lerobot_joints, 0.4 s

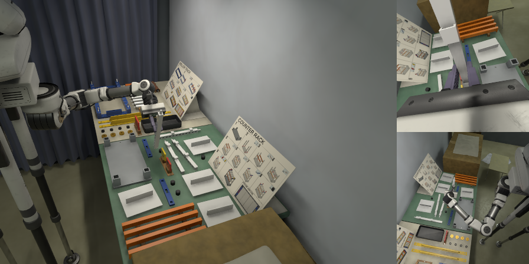R joints -76 72 79 111 58 76 58, 673 -1 234, 0 -80 -60, -100 -1 0, 19. Torso joints 679. Base. Camera 394 -1014 908, 36 75 -55, 92 -40 6
{"j1.pos": -76.3, "j2.pos": 72.4, "j3.pos": 79.2, "j4.pos": 110.6, "j5.pos": 58.2, "j6.pos": 76.4, "j7.pos": 57.8, "grip.pos": 18, "t1.pos": 678.6, "forward.pos": 0.0, "left.pos": 0.0, "turn_left.pos": 0.0}

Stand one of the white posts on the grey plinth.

{"j1.pos": -85.2, "j2.pos": 59.5, "j3.pos": 82.8, "j4.pos": 121.6, "j5.pos": 53.7, "j6.pos": 71.3, "j7.pos": 58.1, "grip.pos": 0, "t1.pos": 678.7, "forward.pos": 0.0, "left.pos": 0.0, "turn_left.pos": 0.0}
